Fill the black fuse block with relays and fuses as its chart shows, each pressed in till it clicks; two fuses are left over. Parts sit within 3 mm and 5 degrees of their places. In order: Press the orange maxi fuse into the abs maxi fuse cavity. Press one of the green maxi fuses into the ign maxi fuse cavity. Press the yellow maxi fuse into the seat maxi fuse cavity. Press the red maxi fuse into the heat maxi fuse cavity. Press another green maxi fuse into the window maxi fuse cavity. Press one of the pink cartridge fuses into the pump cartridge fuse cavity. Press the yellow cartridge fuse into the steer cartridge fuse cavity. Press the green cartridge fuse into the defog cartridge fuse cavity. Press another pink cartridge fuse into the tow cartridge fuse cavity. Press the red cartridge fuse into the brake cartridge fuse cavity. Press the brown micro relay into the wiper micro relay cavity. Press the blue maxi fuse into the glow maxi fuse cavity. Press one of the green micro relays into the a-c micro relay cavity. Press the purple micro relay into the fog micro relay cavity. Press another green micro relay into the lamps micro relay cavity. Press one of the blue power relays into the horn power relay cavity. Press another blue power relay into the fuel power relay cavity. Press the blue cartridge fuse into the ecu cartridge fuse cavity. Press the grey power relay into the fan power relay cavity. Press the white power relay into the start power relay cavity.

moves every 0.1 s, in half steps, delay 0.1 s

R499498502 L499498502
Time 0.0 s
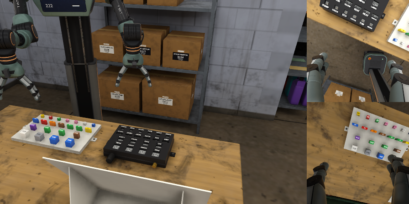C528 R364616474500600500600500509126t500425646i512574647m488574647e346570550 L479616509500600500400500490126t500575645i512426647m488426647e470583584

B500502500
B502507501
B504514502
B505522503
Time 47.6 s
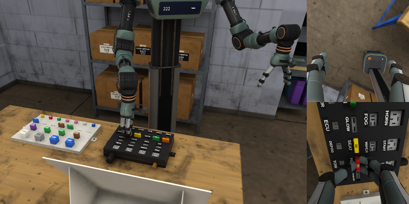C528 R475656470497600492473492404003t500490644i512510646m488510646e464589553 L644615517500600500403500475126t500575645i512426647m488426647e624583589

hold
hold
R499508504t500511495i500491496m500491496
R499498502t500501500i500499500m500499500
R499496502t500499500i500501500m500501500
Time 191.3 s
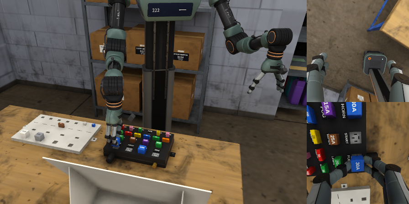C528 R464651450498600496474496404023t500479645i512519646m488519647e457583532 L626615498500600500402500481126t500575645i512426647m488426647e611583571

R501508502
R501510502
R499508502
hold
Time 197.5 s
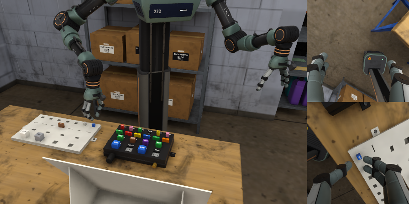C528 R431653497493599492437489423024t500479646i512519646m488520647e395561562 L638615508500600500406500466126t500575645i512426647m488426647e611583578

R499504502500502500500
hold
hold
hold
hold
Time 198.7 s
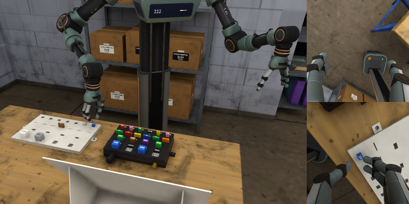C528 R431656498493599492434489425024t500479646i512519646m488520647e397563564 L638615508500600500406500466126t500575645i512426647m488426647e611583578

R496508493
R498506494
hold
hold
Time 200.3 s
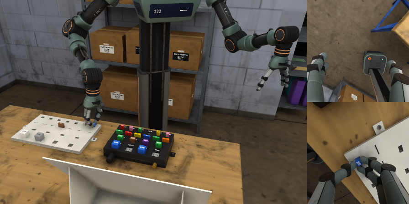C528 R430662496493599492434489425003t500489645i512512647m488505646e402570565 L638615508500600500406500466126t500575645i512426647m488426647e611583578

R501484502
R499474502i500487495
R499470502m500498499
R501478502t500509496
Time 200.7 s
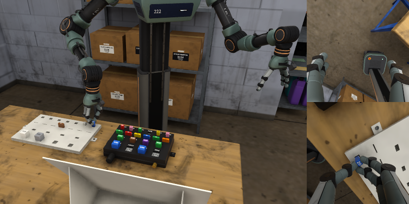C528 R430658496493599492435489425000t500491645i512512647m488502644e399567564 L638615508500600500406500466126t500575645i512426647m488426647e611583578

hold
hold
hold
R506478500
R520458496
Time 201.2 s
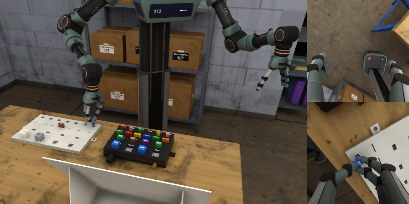C528 R430656496493599492434489425000t500491645i512512647m488502644e397565563 L638615508500600500406500466126t500575645i512426647m488426647e611583578

R546450486500502500500
R573452478
R590468473500504500500
R600484470
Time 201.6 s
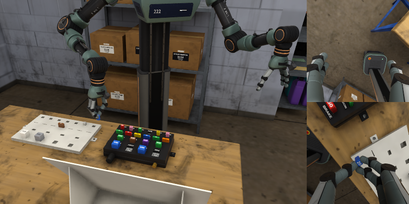C528 R439647493493599492434489426000t500491645i512512647m488502644e400568561 L638615508500600500406500466126t500575645i512426647m488426647e611583578

R607494468500504500500
R603498469498504501500
R601498469498504501500
R601498469500504500500
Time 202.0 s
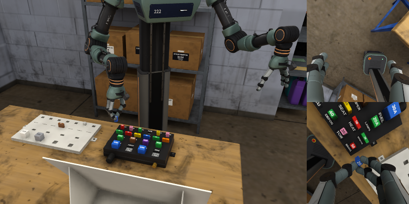C528 R462645486493599492431489428000t500491645i512512647m488502644e431591562 L638615508500600500406500466126t500575645i512426647m488426647e611583578

R605498468500504500500
R603502469
R592510472498502501500
R577518477
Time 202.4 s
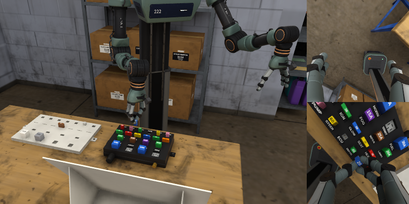C528 R485646479492599493430489430000t500491645i512512647m488502644e462597558 L638615508500600500406500466126t500575645i512426647m488426647e611583578

R548526487
R525526494
R506516498
hold
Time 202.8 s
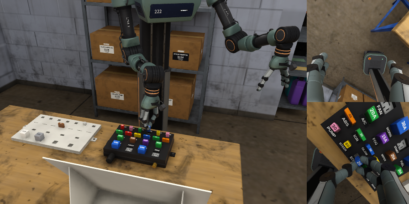C528 R497651475492599492429489430000t500491645i512512647m488502644e474596555 L639616508500600500406500466126t500575645i512426647m488426647e612583578

hold
hold
Rt500508497i500486494
hold
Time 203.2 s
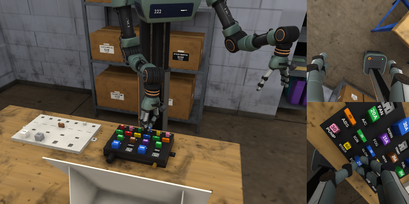C528 R497651475492599492429489430000t500491645i512512647m488502644e474596555 L638615508500600500406500466126t500575645i512426647m488426647e612583578

hold
R496500501
hold
hold
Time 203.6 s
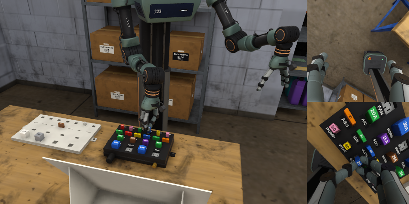C528 R497652475492599492429489430000t500491645i512512647m488502644e474596555 L638615508500600500406500466126t500575645i512426647m488426647e612583578

hold
R501498502
R502500501
R501504502
R497506503
R497508503
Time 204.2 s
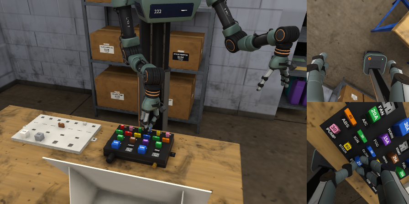C528 R497652475492599492429489430000t500491645i512512647m488502644e474596555 L638615508500600500406500466126t500575645i512426647m488426647e612583578

R499506502
hold
hold
hold
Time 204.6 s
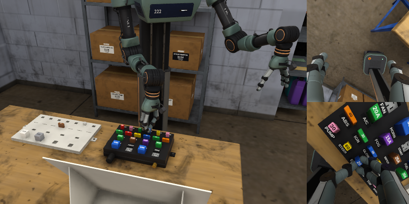C528 R497654475492599492429489430000t500491645i512512647m488502644e474596555 L638615508500600500406500466126t500575645i512426647m488426647e612583578

R498500501t500516492i500480490m500492496
R498502501t500525485i500472485m500485491
R498504501t500526484i500471484m500485491
R499504502i500470484m500486492
R499508502m500488493
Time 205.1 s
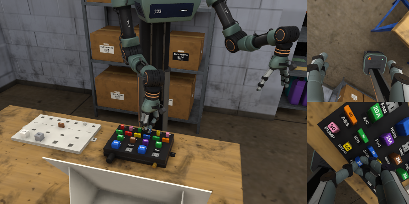C528 R497654475492599492429489430000t500493644i512512647m488497642e474596555 L638615508500600500406500466126t500575645i512426647m488426647e612583578

R497514505i500470483
R495520506
R493522506
R493522506t500526483i500472486
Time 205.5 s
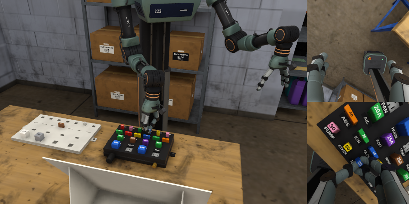C528 R497655475492599491429488431000t500493643i512512647m488497641e474596555 L639615508500600500406500466126t500575645i512426647m488426647e611583578

hold
hold
hold
R494508502t500513494i500485495m500494497
R496498501t500499500i500499500m500499500
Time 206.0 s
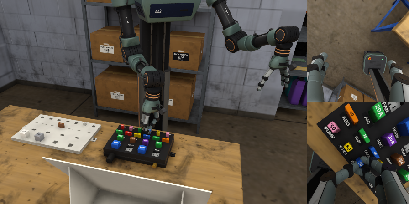C528 R497656476492599490429488431000t500494643i512513647m488497641e474596555 L639616508500600500406500466126t500575645i512426647m488426647e611583578

R496496499t500499500i500501500m500501500
R494494502t500498500i500502500m500503500
R490478501502496499500t500498499i500503499m500504500
R479464500500494500500t500493500i500508499m500514502
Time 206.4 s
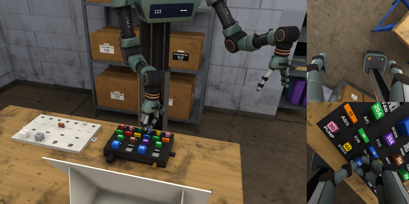C528 R497655476492599492429489430000t500490644i512515647m488498642e474596555 L638615508500600500406500466126t500575645i512426647m488426647e611583578

R447462497500492500500t500483501i500515499m500522503
R415472496502490499500t500483502i500512500m500524504
R396484496502490499500i500507500m500517503
R388492496502490499500m500510502
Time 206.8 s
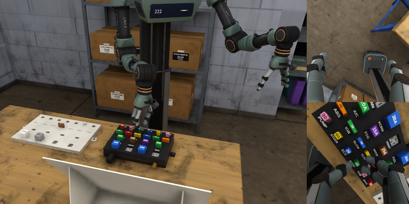C528 R487648475493599492434489426029t500476645i512527646m488518645e463597554 L639616508500600500406500466126t500575645i512426647m488426647e612583578

R386496495501488498500t500498500
R388498494501488498500
R388500496502486499500t500499500
R390500496500486500500m500501500
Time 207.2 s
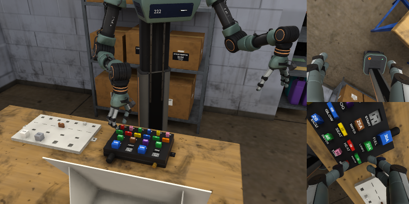C528 R462647473494600492440490421040t500471645i512529646m488527647e434591551 L638615508500600500406500466126t500575645i512426647m488426647e612583578

R390498496500486500500
R388498496502486499500
R390498496502486499500
R390498496500486500500
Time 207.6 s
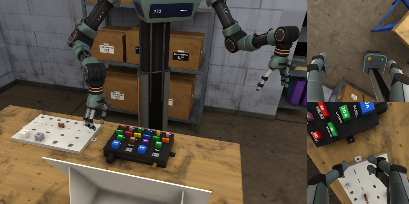C528 R438647472495600493449491414041t500471645i512529646m488528647e409576548 L638615508500600500406500466126t500575645i512426647m488426647e612583578

R391498498500486500500
R391498498502488499500
R388498496502488499500
R392498495499488498500
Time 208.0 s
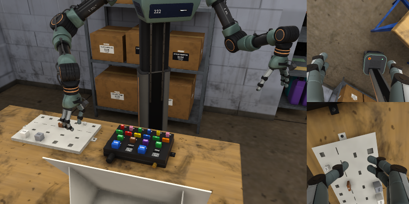C528 R414647471496600493458492410041t500471645i512529646m488528647e395558545 L638615508500600500406500466126t500575645i512426647m488426647e612583578

R390498496500488500500
R393502497500488500500
R403512498500488500500
R418522498500490500500
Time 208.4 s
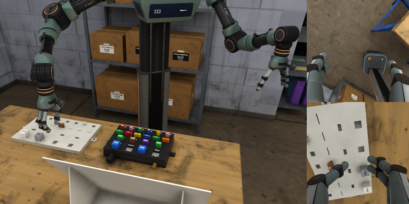C528 R390647469498600494466493406041t500471645i512529646m488528647e391549542 L638615508500600500406500466126t500575645i512426647m488426647e612583578

R448530499500492500500
R475528501501492502500
R493516504
hold
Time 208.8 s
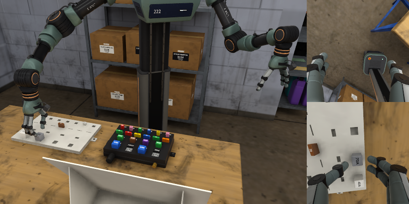C528 R377653468499600494473494404041t500471645i512529646m488528647e396557540 L638615508500600500406500466126t500575645i512426647m488426647e612583578

hold
hold
R501498502
hold
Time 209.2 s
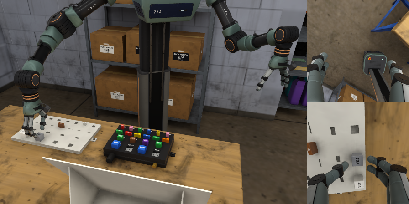C528 R377654469498600494473494404041t500471645i512529646m488528647e396558540 L638615508500600500406500466126t500575645i512426647m488426647e612583578

R502506501t500504500i500495500m500495500
R502520501
R503524503t500504500m500495500
R503516503t500504500i500495500m500495500
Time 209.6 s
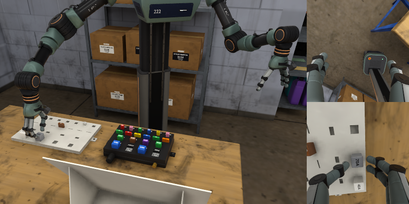C528 R377657468498600494473494404035t500474645i512526646m488525647e398560539 L638615508500600500406500466126t500575645i512426647m488426647e612583578

Rt500504500m500495500
R501500502t500504500i500495500m500495500
Rt500504500i500495500m500495500
Rt500499500i500495500m500500499
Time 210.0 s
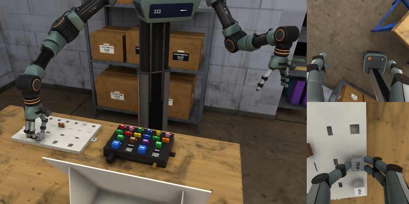C528 R377659468498600494473494404026t500477645i512521646m488520647e400562538 L638615508500600500406500466126t500575645i512426647m488426647e612583578

Rt500504499i500497499m500496499
Rt500510497i500495498m500492498
R501494504t500514495i500492497m500489497
R501488504 L501498502
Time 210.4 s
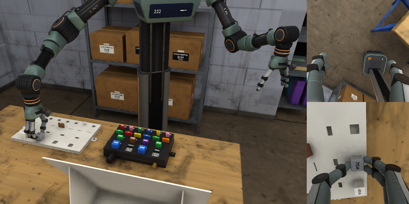C528 R377659468498600494473494404024t500478645i512519647m488519647e400562538 L638615508500600500406500466126t500575645i512426647m488426647e612583578

R501478502t500513495i500490497m500489496
R501468502
R499470502
hold
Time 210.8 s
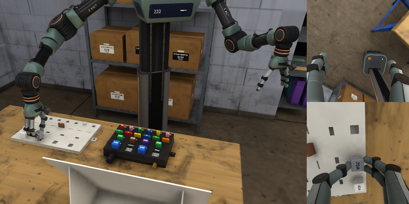C528 R377655468498600494473494404023t500479645i512519646m488519647e397559540 L638615508500600500406500466126t500575645i512426647m488426647e611583578

hold
hold
hold
hold
R503496503
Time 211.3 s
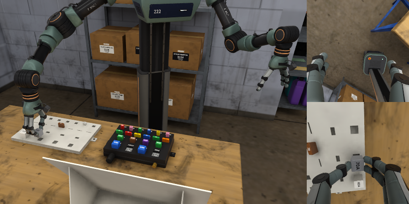C528 R377654468498600494473494404023t500479645i512519646m488519647e396557540 L638615508500600500406500466126t500575645i512426647m488426647e611583578

R504494505
hold
R503496503
hold
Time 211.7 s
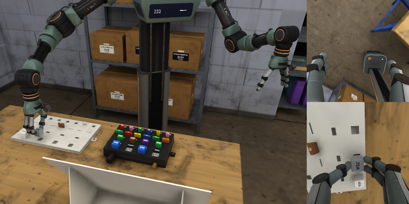C528 R377653469498600494473494404023t500479645i512519646m488519647e395557540 L638615508500600500406500466126t500575645i512426647m488426647e611583578

hold
R506476500
R520456496
R548446492
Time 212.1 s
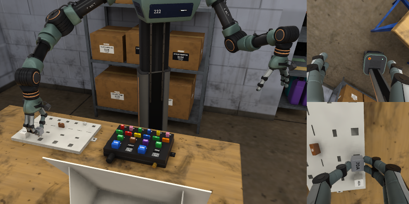C528 R378650468498600494473494404023t500479645i512519646m488519647e394555540 L638615508500600500406500466126t500575645i512426647m488426647e611583578

R578448487
R597464483
R606482478
R610492475
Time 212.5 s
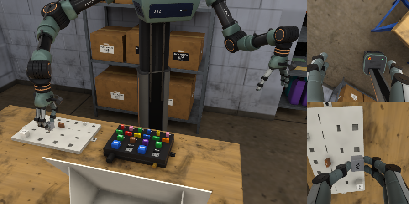C528 R395642465498600494473494404023t500479645i512519646m488519647e391548540 L638615508500600500406500466126t500575645i512426647m488426647e611583578

R608496476
R610498477502498499500
R608498478
R608498478
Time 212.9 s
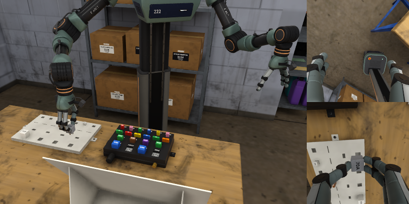C528 R419642459498600495474495404023t500479645i512519646m488519647e401564539 L638615508500600500406500466126t500575645i512426647m488426647e611583578

R610498477
R608496478
R606496478
R606498478
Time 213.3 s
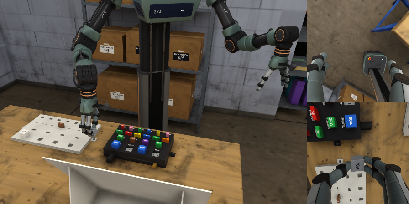C528 R443641453498600495474495404023t500479645i512519646m488519647e420579534 L638615508500600500406500466126t500575645i512426647m488426647e611583578

R608498478
R606498478
R606498478
R608498476
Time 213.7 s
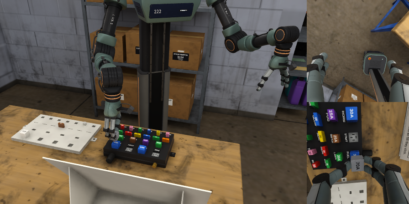C528 R466642448498600495474495404023t500479645i512519646m488519647e442587528 L638615508500600500406500466126t500575645i512426647m488426647e611583578

R604498477501500502500
R606498478
R602502479
R596512479
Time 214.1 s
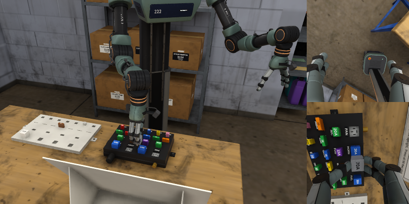C528 R490642443497600496474495404023t500479645i512519646m488519647e465587522 L638615508500600500406500466126t500575645i512426647m488426647e611583578

R578524483
R548530492
R520528498
R502516501
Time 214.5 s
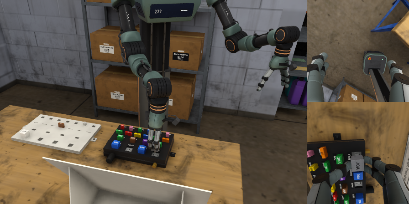C528 R505648439497600496474495403023t500479645i512519646m488519647e478582517 L639616508500600500406500466126t500575645i512426647m488426647e611583578

hold
hold
hold
hold
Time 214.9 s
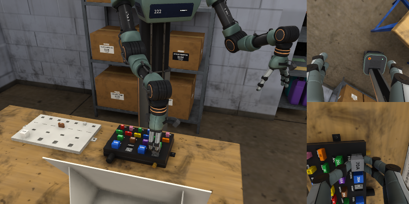C528 R505649439497600496474495404023t500479645i512519646m488519647e479581517 L638615508500600500406500466126t500575645i512426647m488426647e612583578

hold
R496498501
hold
R496500501
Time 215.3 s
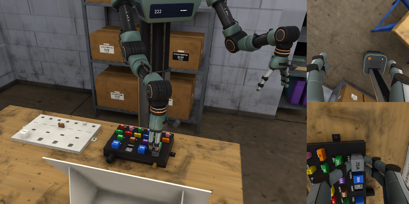C528 R505649439497600495474495404023t500479645i512519646m488519647e479581516 L638615508500600500406500466126t500575645i512426647m488426647e612583578

hold
hold
hold
R499504502
R499510504
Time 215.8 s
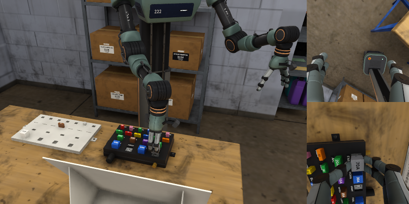C528 R504650439497600495474495404023t500479645i512519646m488519647e479581516 L638615508500600500406500466126t500575645i512426647m488426647e612583578

R499510504
R499506502
R498506501
R499510502
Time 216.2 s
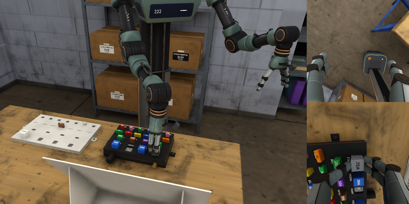C528 R504652439497600495474495404023t500479645i512519646m488519647e479581516 L638615508500600500406500466126t500575645i512426647m488426647e612583578

hold
R497504503
hold
hold
